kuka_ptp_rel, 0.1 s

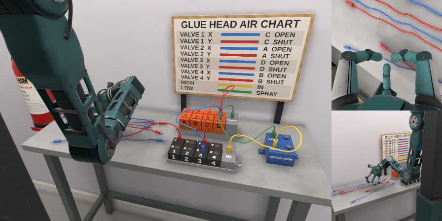R joints -8 5 99 63 -85 100, 428 207 66, 12 43 -90, 5 -90 -42, 22, tips 0 -20 136, 17 10 136, -17 10 136. Torso joints 766. Base. Camera -189 -326 534, 80 35 -48, 37 -93 -5

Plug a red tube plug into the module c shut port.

PTP_REL {A1 -0.53, A2 1.60, A3 -4.14, A4 0.38, A5 -0.17, A6 -0.60}
GRIP(23.4)
